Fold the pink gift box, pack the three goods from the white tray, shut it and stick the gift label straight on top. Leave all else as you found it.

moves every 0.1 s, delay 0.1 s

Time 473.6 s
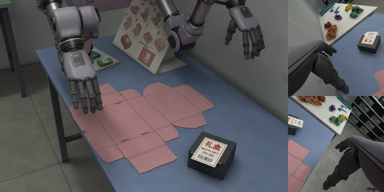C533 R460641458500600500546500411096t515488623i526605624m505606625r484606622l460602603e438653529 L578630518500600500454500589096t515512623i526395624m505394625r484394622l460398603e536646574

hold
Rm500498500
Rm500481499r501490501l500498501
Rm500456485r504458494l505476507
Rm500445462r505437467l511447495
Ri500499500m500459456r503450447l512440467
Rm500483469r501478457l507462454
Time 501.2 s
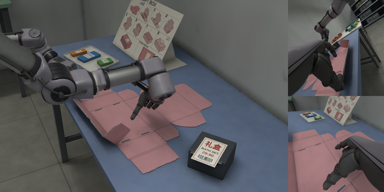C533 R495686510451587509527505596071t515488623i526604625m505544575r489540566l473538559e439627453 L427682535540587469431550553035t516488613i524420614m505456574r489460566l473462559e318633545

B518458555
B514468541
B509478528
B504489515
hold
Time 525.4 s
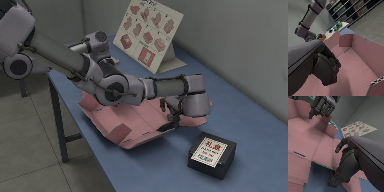C533 R522694506488595529465469588035t515512613i524581614m505544574r489540566l473538560e475620441 L473689519518594471451534580000t521456580i520453625m505456575r489460566l473463560e391641509

L501529495
L501522497
L500517498
L498514498
L497511498
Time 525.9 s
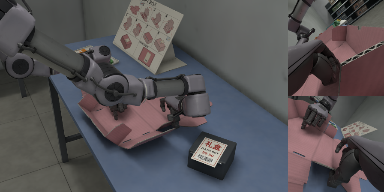C533 R522694506488595529465469588035t516512612i524581614m505544574r489540566l473538560e475620441 L473701517518594470451535580000t521456580i520453624m505456575r489460566l473463560e392640510

hold
R500501499
hold
hold
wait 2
R499500498
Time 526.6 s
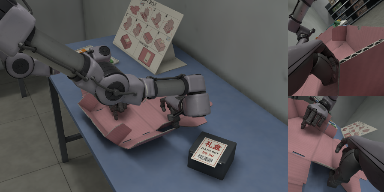C533 R522694507488595529465469588035t516512612i524581614m505544574r489540566l473538560e475619442 L473701517518594470451535580000t521456580i520453625m505456575r489460566l473463560e392640510

R499500497
hold
hold
hold
R493492504505499502500
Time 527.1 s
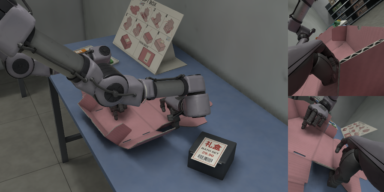C533 R522694506488595529465469588035t516512612i524581614m505544574r489540566l473538560e475620441 L473701517518594470451535580000t521456580i520453625m505456575r489460566l473463560e392640510

R487485510510498504500
R484485513510498504500
R484489515508499503500
R485497518503502502500
R486506521499504500500t499501501
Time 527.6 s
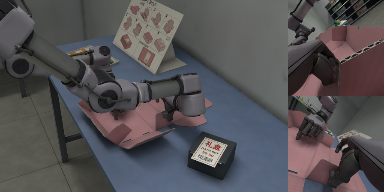C533 R515688513483589542465455582036t516512612i524581614m505544574r489540566l473538560e471624440 L473701517518594470451535580000t521456580i520453624m505456575r489460566l473463560e392640510

R487513520498504499500
R489517517498503499500
R492517512
R495513508
R502499497t501501500
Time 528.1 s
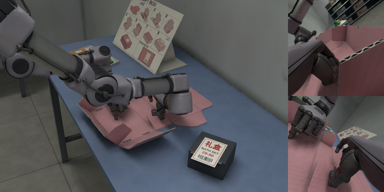C533 R510695523485591540469458585035t515512613i524581614m505544574r489540566l473538560e468623446 L473701517518594470451535580000t521456580i520453625m505456575r489460566l473463560e392640510

R510484485499499500500
R515484478496498499500t501501499 L497511497
R518490479493498498500
R516497482493498497500t500500499
R512501483494499497500t500499500
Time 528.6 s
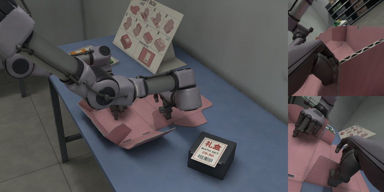C533 R517690515487593533466464587034t516514612i524581614m505544574r489540566l473538560e469624443 L473701517518594470451535580000t521456580i520453625m505456575r489460566l473463560e392640510

R505502489496500499500 Li500501499
R501501495498500500500
hold
Li500498501
Li500501500
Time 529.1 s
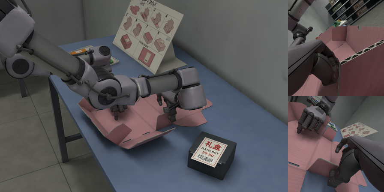C533 R519691511488595529465469588035t516513612i524581614m505544574r489540566l473538560e470623442 L473701517518594470451535580000t521456580i520452624m505456575r489460566l473463560e392640510

Rt500501498i500498498 Li500497501
R500501499t500505496i500495496 Li500501499
R500502498499500500500i500495497 Li500501500
R500502497498500499500t500505498i500496498 Li500498501
R500502497t500504499i500496499 Li500499501
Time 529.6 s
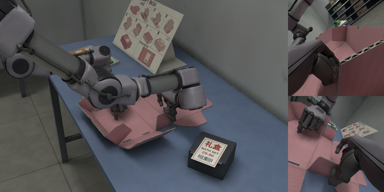C533 R519691511489595528465470589028t516517609i524576610m505544574r489540566l473538560e470623443 L473701517518594470451535580000t521456580i520453625m505456575r489460566l473463560e392640510

R500502497499500500500t500506500i500495500 Li500502499
R501502496498500500500i500495500
Ri500495500 Li500503499
R500502498499500499500t500502500i500495500 Li500504498
R500502497499500499500i500495500
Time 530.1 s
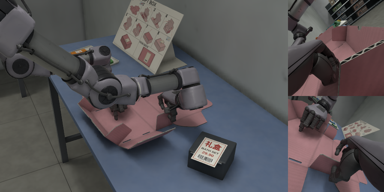C533 R520692510489596526464472589018t516523608i523569610m505544574r489540566l473538560e470623443 L473701517518594470451535580000t521456580i520453624m505456575r489460566l473463560e392640510

R500502497t500502500i500495500 Li500503499
R500502497498500500500t500503500i500495500 Li500501500
R500502498t500503500i500495500
R500502498498500499500t500503500i500495500 Li500502499
R500502497t500504500i500495500
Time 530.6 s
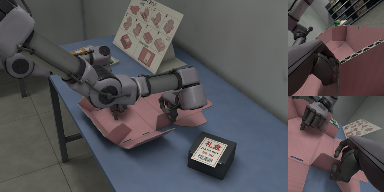C533 R520693509490597523464475590010t516527609i522561610m505544574r489540566l473538560e470623443 L473701517518594470451535580000t521456580i520453625m505456575r489460566l473463560e392640510

R500502497499500500500t500504500i500495500
R500502497499500500500t500504500i500495500 Li500503499
R500502497499500499500t500504500i500495500 Li500502499
R500502497498500499500t500504500i500495500
R500502497t500501499i500499499
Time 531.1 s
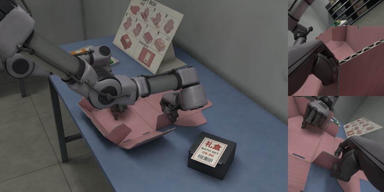C533 R521694507492597521464477590001t516532609i521553610m505544574r489540566l473538560e470623443 L473701517518594470451535580000t521456580i520454624m505456575r489460566l473463560e392640510

R500502498499500500500t501506497i500495496m500500498r500501498l500500498
R499502498t501512493i499490492m500500497r500500497
Rt502517491i499487490m500500497r500500497l500500497
Rt502514493i499491494m500500497r500500497
Rt501514494i499491495m500500497r500500497l500500498
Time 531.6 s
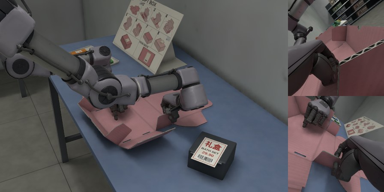C533 R522694507492598520464479591000t516535607i521548606m505545572r489540563l473538557e470623443 L473701516518594470451535580000t521456580i520455624m505456575r489460566l473463560e392640510

R498500500500500499500t502516492i499489493m500500497r500500497l500500498
R493495498503499495500t503518491i499487491m500500497r500500497l500500498
R485489494506498490500t502515493i499490494m500500497r500501497l500500498
R480487490508498487500i499490493m500500497r500501497l500501498 Li500499500
R478490488508497486500t503516491i499488490m500500497l500501498
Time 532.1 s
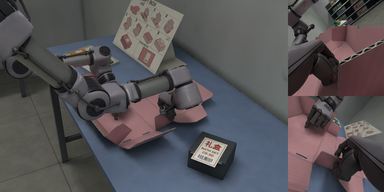C533 R518691505502597525460478589000t515536608i521548608m505545568r488541558l473538554e463630439 L473701516518594470451535580000t521456580i520455624m505456575r489460566l473463560e392640510

R476493487508497486500t504517490i499486488m500500497r500501499l500501498
R475497486508497486500m500500497l500501498
R475502486508497486500t505519489i499483486r500502499
R474506486508497486500l500501499
R475509487507497487500
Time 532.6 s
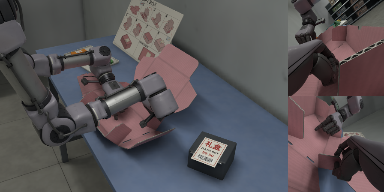C533 R508687499526588540449477583000t513537608i521549609m505546563r488543556l472539551e441641427 L473701516518594470451535580000t521456580i520455624m505456575r489460566l473463560e392640510

R477512488506498489500
R481515491505498491500
R483516492504498492500
R488516495502498495500t506518492i499482484
R492515498
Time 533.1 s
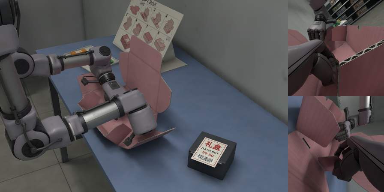C533 R500692494541576549443479580000t513537607i521549610m505546563r488543556l472540551e426645417 L473701516518594470451535580000t521456580i520455624m505456575r489460566l473463560e392640510

R496511500 Li500498501
hold
hold
Li500497500
L496510499
R499507500 L498505500i500496501
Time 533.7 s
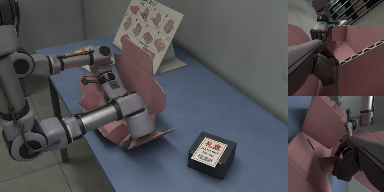C533 R499693494542576550443479579000t514536607i521549609m505546563r488543556l472540551e425645416 L473701517518594470451535580000t521456580i520454624m505456575r489460566l473463560e392640510

R500505499 L499497502i500497500
L497484503501500499500i500496501
L493471501500500497500i500497501
L483467494497500494500i500499500
L473469487495501490500i500498501
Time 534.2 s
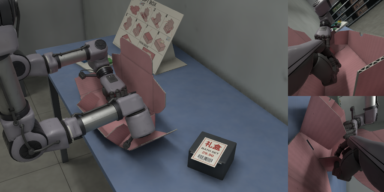C533 R499693494541576550442479579000t514537607i521549609m505546563r488543556l472540551e425645416 L471693517521593470452536580000t521456580i520453624m505456575r489460566l473463560e389641508

Rt507518492i499481484 L467472482495501487500i500498501
L465476479494501486500i500498501
L465487474495502486500i500501500
L465497470496502485500i500501500
Ri499481482 L466506466496502485500
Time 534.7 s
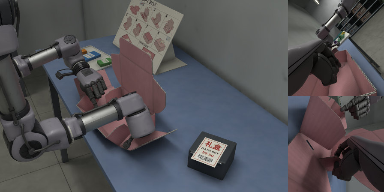C533 R499693494541576550442479579000t514537608i521549609m505546563r488543556l472540551e425645416 L455681506541583463464552577000t521456580i520453625m505456575r489460566l473463560e366645499

L466510466497503486500
L478507478498502491500
L493502492
hold
hold
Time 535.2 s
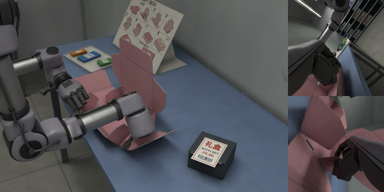C533 R499693494541576550442479579000t514537608i521549609m505546563r488543556l472540551e425645416 L445683494554574459476560576000t521456580i520454624m505456575r489460566l473463560e351643490

hold
hold
L498501500
hold
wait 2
R499506499500497500500 L504511495500498497500
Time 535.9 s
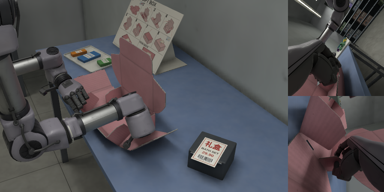C533 R499693494542576550442479579000t514537608i521549609m505546563r488543556l472540551e425645416 L444683494553574459476560576000t521456580i520454624m505456575r489460566l473463560e351643490

R499507498500494500500t508518492i499480481 L509522490500496494500
L516524494500497494500
R499507499499498501500 L521518502500499496500
L519505507500500498500
R499506499 L515494509
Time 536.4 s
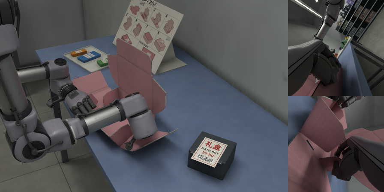C533 R499693494539576552439479576000t515536608i521549609m505546563r488543556l472540551e427645416 L453692493561569461478562575000t521456580i520454624m505456574r489460566l473463560e357643491

L512491510t499500500
L513491509
L512492508
L511494508
L509496507
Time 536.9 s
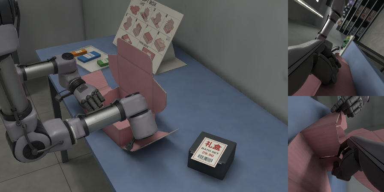C533 R499693494539576552439479576000t515536608i521549609m505546563r488543556l472540551e427645416 L459688497561569461478562575000t521456580i520454624m505456574r489460566l473463560e363644495

L508497505
L506498502
hold
hold
Lt500499500
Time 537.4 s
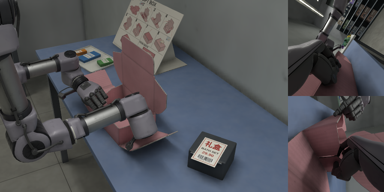C533 R499693494540575552439479576000t515536608i521549609m505546563r488543556l472540551e427645416 L462687500561569461477562575000t521457580i520454624m505456574r489460566l473463560e365644497

R499507499500499500500 L502500500
R498507498503499495500 Lt499498500
R498507498506499490500
R499507498507500487500 Lt499498499
R499506498508500487500
R498506498508500487500
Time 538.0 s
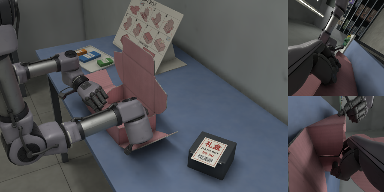C533 R500693494549565558437481575000t517535610i521548608m505546563r488543556l472540551e424645413 L462687500561569461477562575000t521455580i520454624m505456574r489460566l473463560e365644497

R499505498508500486500
R499505498509500486500
R499505498509500487500 Lt499500500
R499506498505499492500
R497508498502499495500t500524485i499486489
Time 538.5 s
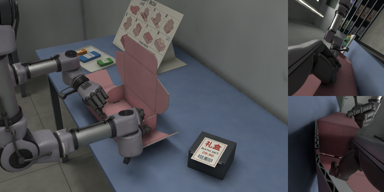C533 R500691494562542566434484573000t519533611i521546607m505546563r488543556l472540551e422645407 L462687500561569461478562575000t521455580i520454624m505456574r489460566l473463560e365644497

hold
Lt500500501
L498500500501501500500
L486499504503501502500
L473497511505501505500
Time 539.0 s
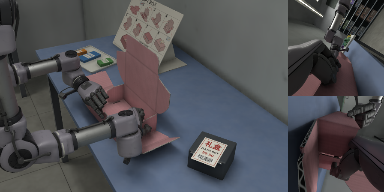C533 R500691494563542565434484574000t518534611i521547608m505546563r488543556l472540551e422645407 L462687500561569461478562575000t521456580i520454624m505456574r489460566l473463560e365644497

L465497521506499507500
R497508498 L465497529506498508500
L464497535506497510500
L465497537506497510500
L466497539505497509500
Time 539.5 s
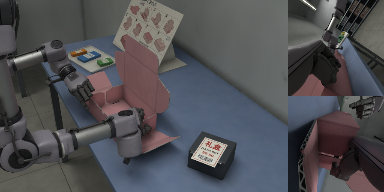C533 R500691494563542565434484574000t518534611i521547608m505546563r488543556l472540551e422645407 L445685513552580471468550581000t521456581i520454624m505456574r489460566l473463560e349644505

L468498539504497509500
L470500541503498508500
L470501543501499507500
L471502544500499507500
L472502544500499507500
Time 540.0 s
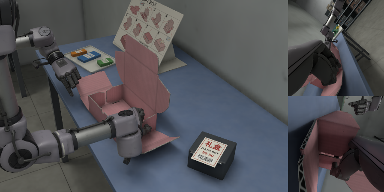C533 R500691494563542565434484574000t518534611i521547608m505546563r488543556l472540551e422645407 L428685535539589478458539582000t521456581i520454624m505456574r489460566l473463560e332635529

L477503544500499507500
L485505543500500507500
L497508543500500508500
L509510543500499510500
L519512543500499511500
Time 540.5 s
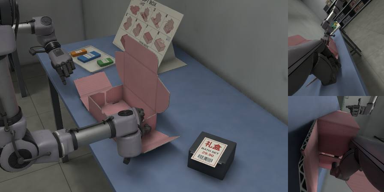C533 R500691494563542565434484574000t518534611i521547608m505546563r488543556l472540551e421645407 L418687560527594478452533581000t521456581i520454624m505456574r489460566l473463560e332627548

L524512540500500510500
L516508523500500507500
L505503506
L498502499
hold
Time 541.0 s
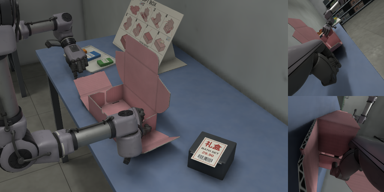C533 R500691494563542565434484574000t518534611i521547608m505546563r488543556l472540551e421645407 L425691576514596477447527581000t521456581i520454624m505456574r489460566l473463560e355630553

hold
Lt500500507i501490503m500500504r500500501
Lt498508528i502477505m500495522r500502513l500501505
Lt495532542i504457503m500472543r500490539l500499526
Lt495550534i505451498m500449543r497454553l496475546
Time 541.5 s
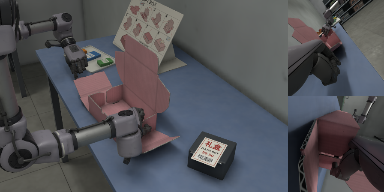C533 R500691494563542565434484574000t518534611i521547608m505546563r488543556l472540551e421645407 L425692576514596478447526581000t520458599i522439628m505455589r489462574l473464563e355630552

Lt497547514m500449526r495436540l489443539
Lt499527500i502479495m500469508r495446515l488441517
Lt500512498m500483501
Lm500491500r499490498l497485494
Ll499493497
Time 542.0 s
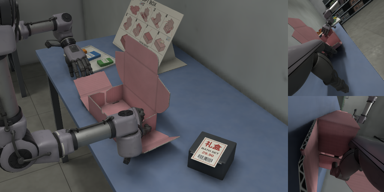C533 R500691494563542565434484574000t518534611i521547608m505546563r488543556l472540551e421645407 L425692576514596478447526581096t515512623i526397625m505397626r484396622l461403606e355630552

hold
L499500498t500495501i500501500m500500499r500501500l500499500
L501496486498499499500t500491501i500503500m500504499r500505500l501503502
L504491471495498497500t500491501i500503500m500504500r500505500
L510487465494498496500t500493500i500500499m500505500r500505500l501503502
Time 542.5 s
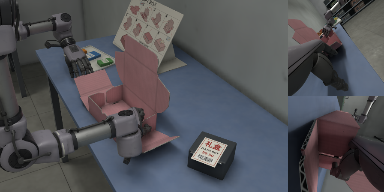C533 R500691494563542565434484574000t518534611i521547608m505546563r488543556l472540551e421645407 L426690572516596476447529580091t515505624i525403627m505397625r484397622l461400604e354631552

L517483465494499495500t500494500i500497498m500505500r500505500l501504502
L521481465493500495500t499494500m500505500r500505500
L521482466494500496500t499493500i501494498m500505500r500505500l501503501
L522485465495500497500t500493500i501491498m500505500r500505500l501504502
L521489466496500498500t500494500m500505500r500505500l500502501
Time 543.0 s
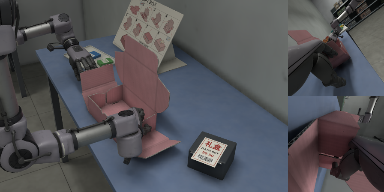C533 R500691494563542566434485573000t517534611i521547608m505546563r488543556l472540551e422645407 L437680553524591466449541575076t515495624i525404627m505405625r485405621l462406607e351635544

L521493466496500498500t500495500m500505500r500505500l501502501
L522496465496500498500t500495500m500505500r500505500l501502501
L520500467497500498500t500496500m500505500r500505500l501504501
L519505469t500496500m500505500r500505500l501504501
L515509474500500500500t500497500m500505500r500505500l501504501
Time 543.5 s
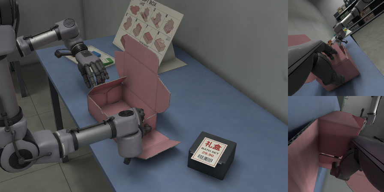C533 R500691494563542566434484573000t517534611i521547608m505546563r488543556l472540551e422645407 L449678535527588461450548572067t515488624i525399626m505413625r486412621l463411609e359641530

L513512478502500501500t500497500m500505500r500505500l501505501
L509514483505500504500t500497500m500504500r500505500l501506500
L506514488507500505500m500504500r500505500
L503514493510500506500t500502500m500504501r500505500l501503500
L502515494512500508500t500502500m500504501r500505500l501505500
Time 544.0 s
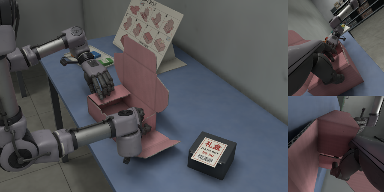C533 R500691495563542565434485574000t517534610i521547608m505546563r488543556l472540551e421645407 L455684527522592468448539576061t515486624i526398626m505422624r486420621l465418609e369644517

L501514495512501510500t500498500i500499500m500499501r499493500l500499500
L500513498511501511500t501491500i500502501m500498500l499494500
L499511500507501510500t501492500m500499500
L498510501503501507500m500502500r500498500
L497510502501501506500t500495499i500501500m500504499
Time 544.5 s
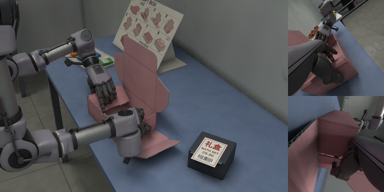C533 R500691495563542565434485574000t517534610i521547608m505546563r488543556l472540551e421645407 L455690527506598484444517581057t515484624i525401627m505422625r486414621l464414609e378644507

L497509502500501505500r500501500l500501500
L497507502500500505500m500503500l500502500
L497507502500500505500i500498499r500502500
L497506502501500505500t500497500m500500501
L497505502501501505500l500501500
